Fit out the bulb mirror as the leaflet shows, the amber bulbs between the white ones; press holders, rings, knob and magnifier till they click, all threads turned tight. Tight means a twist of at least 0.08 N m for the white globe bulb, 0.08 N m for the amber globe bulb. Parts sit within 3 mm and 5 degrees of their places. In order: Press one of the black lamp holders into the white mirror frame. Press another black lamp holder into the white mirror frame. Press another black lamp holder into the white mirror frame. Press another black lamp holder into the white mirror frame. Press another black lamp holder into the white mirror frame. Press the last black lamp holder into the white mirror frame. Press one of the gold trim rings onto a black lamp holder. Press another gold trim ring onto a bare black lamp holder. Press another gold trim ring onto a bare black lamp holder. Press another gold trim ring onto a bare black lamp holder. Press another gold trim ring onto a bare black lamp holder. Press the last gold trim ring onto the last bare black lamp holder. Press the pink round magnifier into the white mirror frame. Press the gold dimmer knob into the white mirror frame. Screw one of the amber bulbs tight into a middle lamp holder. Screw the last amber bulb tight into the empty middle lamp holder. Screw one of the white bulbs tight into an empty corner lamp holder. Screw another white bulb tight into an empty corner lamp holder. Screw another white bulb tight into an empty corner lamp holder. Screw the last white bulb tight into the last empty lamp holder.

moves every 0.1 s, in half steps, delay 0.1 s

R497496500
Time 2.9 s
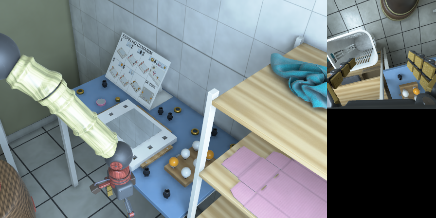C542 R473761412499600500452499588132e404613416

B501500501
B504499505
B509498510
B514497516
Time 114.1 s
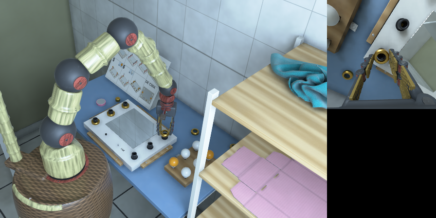C542 R513808554500600500402500519042e468652516

R497504497
R497504500
hold
hold
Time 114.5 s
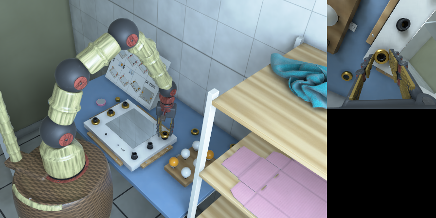C542 R513810554500600500402500519042e469653516

hold
R497496497
hold
hold
R499504499
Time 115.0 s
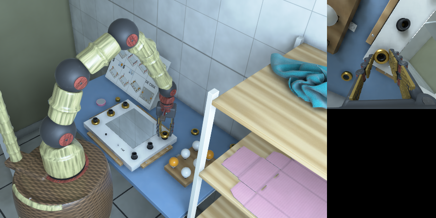C542 R513810554500600500402500519042e469653516

R499512499
R497516500
R497514500
R497512497
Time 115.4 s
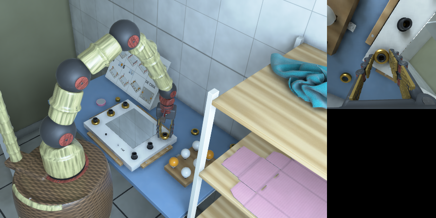C542 R513812554500600500402500519042e470655517

R497510497
R499508499
R497512497
hold
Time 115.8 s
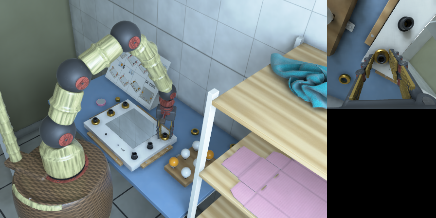C542 R513814554500600500402500519042e471656518

hold
R497506497
R497500497
R497498497
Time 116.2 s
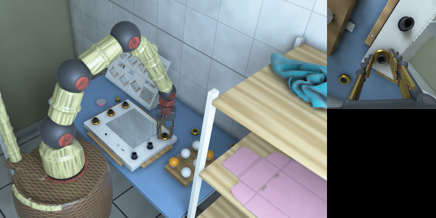C542 R513814554500600500402500519042e471656518

hold
hold
R497504497
R497508497
R497512497
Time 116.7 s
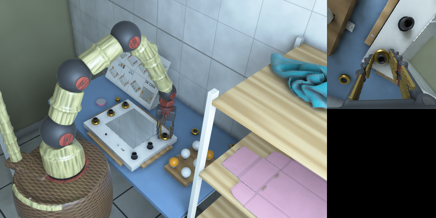C542 R513814554500600500402500519042e471656518

R497514497
hold
hold
R497506497
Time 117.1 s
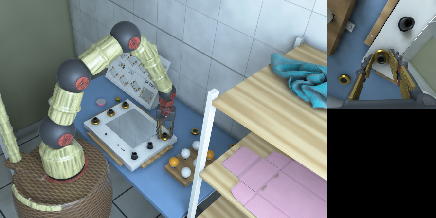C542 R513814554500600500402500519042e471656518

R497498497
R497496497
hold
hold
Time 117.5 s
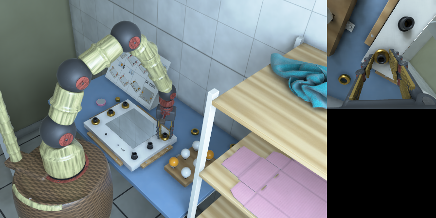C542 R513814554500600500402500519042e470656518

R497496497500500500512
hold
hold
hold
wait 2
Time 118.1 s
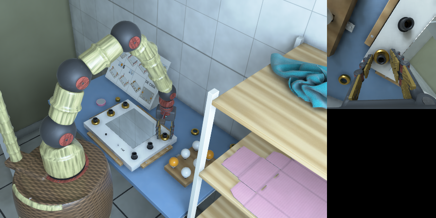C542 R513814554500600500402500519051e470656518

hold
hold
R497476500500500500510
R501456501
R520452510
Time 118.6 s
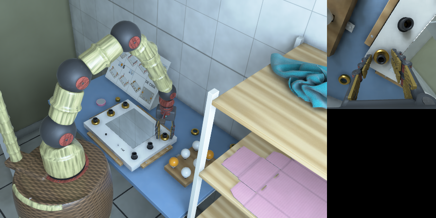C542 R513813554500600500402500519054e470655517

R540464518
R570482534
R590496541
R598504546
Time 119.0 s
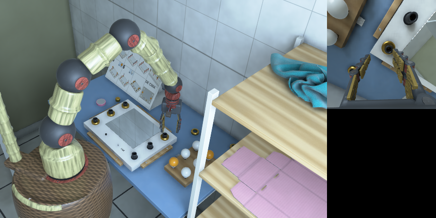C542 R522806558500600500402500519064e472654517

R597506545
R591508542
R584508539
R565508530
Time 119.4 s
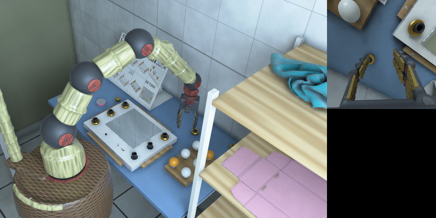C542 R544808568499600500402499519064e483666522

R543504518
R519500509
hold
R497496500
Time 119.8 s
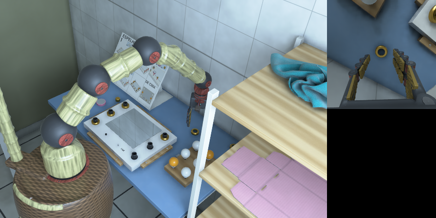C542 R555810573499600500402499519064e488674524

hold
R499500499
R499514499
R497530497
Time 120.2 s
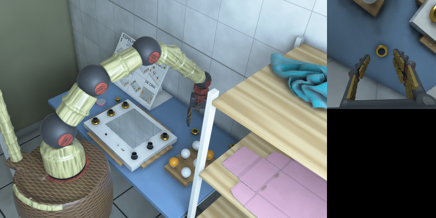C542 R555810573500600500402500519064e488674524

R496542499
R496542499
R496536499
R499522499
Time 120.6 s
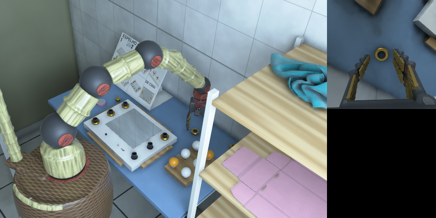C542 R554819573500600500402500519064e490679526

R497510497
R497500497
hold
hold
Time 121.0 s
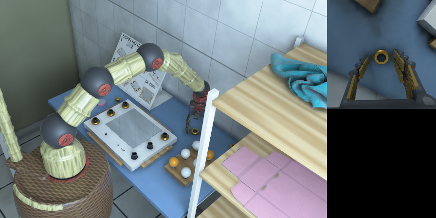C542 R554822572500600500402500519064e491682526

R497496500500500500469
hold
hold
R497496497
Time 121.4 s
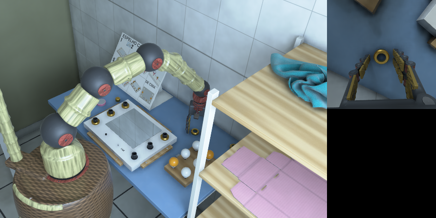C542 R554822573500600500402500519061e491682526

hold
hold
hold
hold
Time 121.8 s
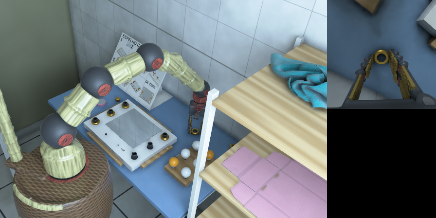C542 R554822572500600500402500519042e491682526

hold
hold
R496492499
R491474495
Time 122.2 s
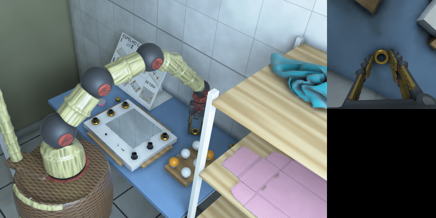C542 R554822572500600500402500519042e491682526

R483452489
R456440474
R430440458
R417448449
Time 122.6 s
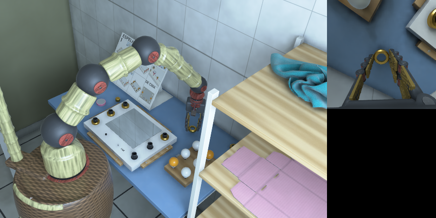C542 R548813569500600501402500519042e487673524

R414456446
R412466445
R411470446
R408474443
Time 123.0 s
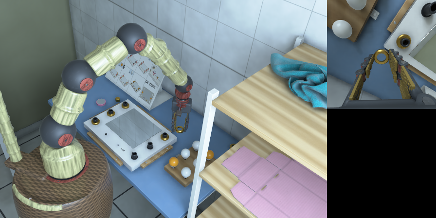C542 R530805557501600501402501519042e476657517

R407476442
R405482444
R407488445
R411500446
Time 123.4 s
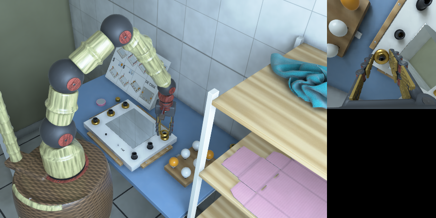C542 R510801546501600501402501519042e464646509

R421510450
R445522466
R472526483
R490520493
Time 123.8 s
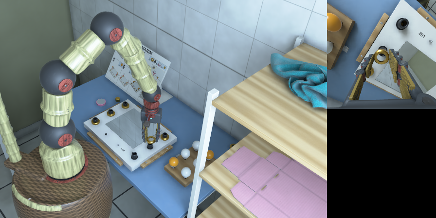C542 R495805537500600500402500519042e458643506

hold
hold
hold
R497498497
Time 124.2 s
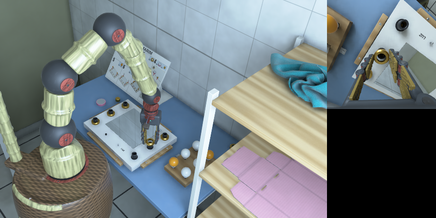C542 R495806537500600500402500519042e458643507

R497504500
R497506500
R499506499
R499506499
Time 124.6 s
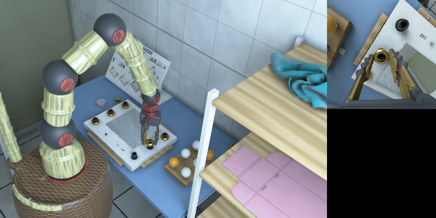C542 R495807537500600500402500519042e459644507

R499506499
R497506497
R497504497
hold
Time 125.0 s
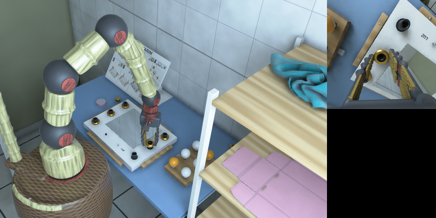C542 R495809537500600500402500519042e460645508

R499498499
hold
hold
R499504499
R499512499
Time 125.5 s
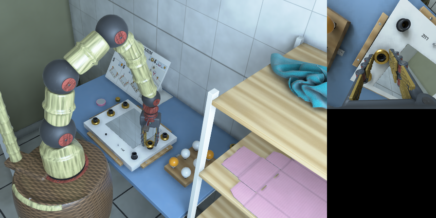C542 R495810537500600500402500519042e460646508

R499516499
R499514499
R499512499
R499510499
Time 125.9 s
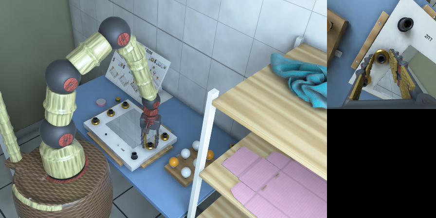C542 R495814537500600500402500519042e462648510

R497508500
R497512500
hold
R497510497
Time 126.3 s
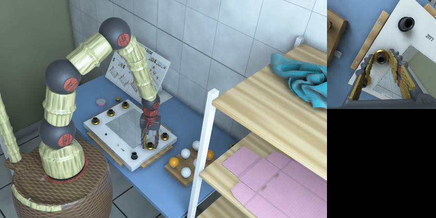C542 R495814537500600500402500519042e463649510

R497504497
R497498497
hold
R497496497
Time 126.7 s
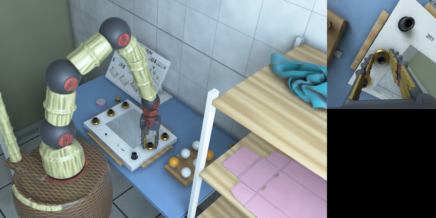C542 R495814537501600500402501519042e463649510

hold
hold
R497496497500500500512
hold
hold
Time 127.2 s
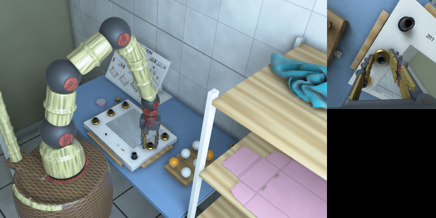C542 R495814537501600500402501519042e462649510

hold
hold
hold
hold
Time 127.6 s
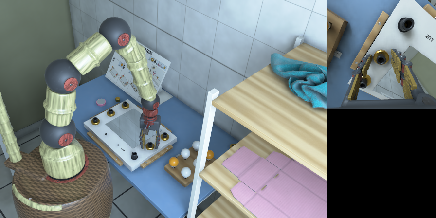C542 R495814537500600500402500519054e462649510

hold
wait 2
R499476499500508500510
R501456499500518500500
R518448501500522500500
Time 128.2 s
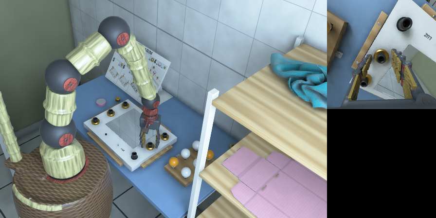C542 R495811537500600500403500523054e462648510

R540452504500522500500
R570460507500522500500
R594466510500522500500
R602474509500522500500
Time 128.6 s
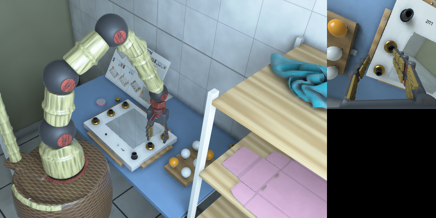C542 R509802538500600500409500541064e463644505

R605480509500522500500
R604484508500520500500
R602486509500520500500
R602488509500522497500
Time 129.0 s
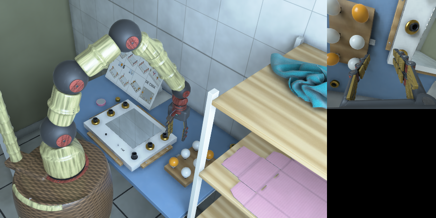C542 R529799540499600500415499553064e471648505

R602490509500522497500
R602492509500522497500
R604494511500522497500
R602498509500520497500
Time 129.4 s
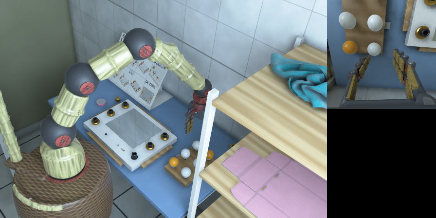C542 R552798542499600500425500566064e482656506

R602500509501520499500
R602502509501522499500
R602506509500522497500
R601512511501522496500
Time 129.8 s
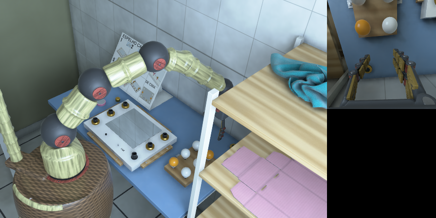C542 R576799544499600500437499577064e495669507

R598516511501522496500
R592526508500520497500
R581534506500520497500
R553538505501522499500
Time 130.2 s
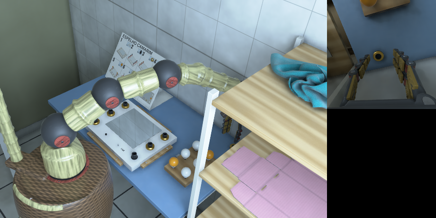C542 R597804546499600499450500586064e507688509

R527532503501520496500
R506516500501512496500
hold
R496494499
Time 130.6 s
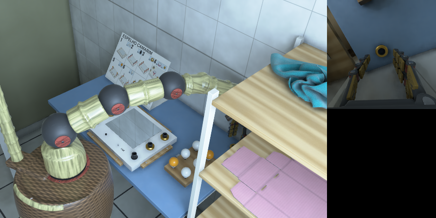C542 R603810547500600500460500592064e512702510

hold
R497502500
R496514499
R496528499
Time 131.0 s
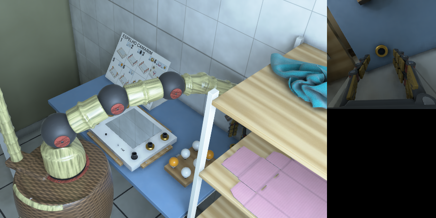C542 R603811547500600500460500592064e512702510

R497540497
R497544497
R497536497
R496522499
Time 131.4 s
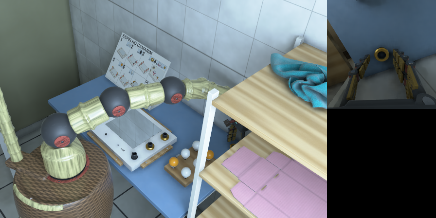C542 R603820547500600500460500592064e513708510

R496506499
hold
hold
hold
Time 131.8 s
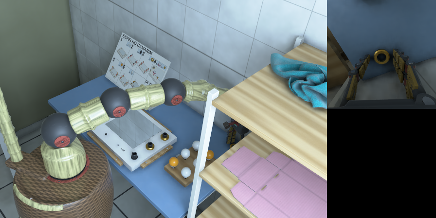C542 R603822547500600500460500592064e513710510

R496496499500500500469
hold
hold
R497496497
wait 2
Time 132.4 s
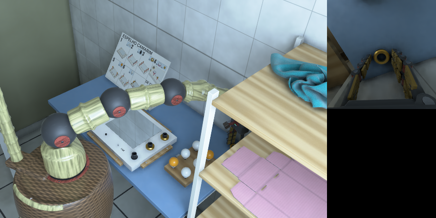C542 R603823547500600500460500592052e513710510

hold
hold
hold
hold
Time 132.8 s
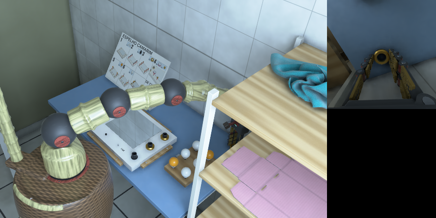C542 R603823547500600500460500592042e513710510

R496490499
R493468499
R486442498
R463424490
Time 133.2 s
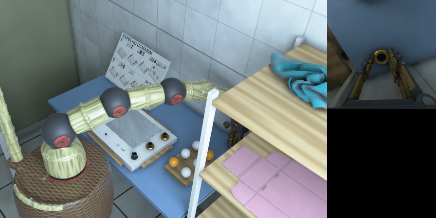C542 R603821547500600500460500592042e513708510

R438420484
R417428481
R404442478
R397458477
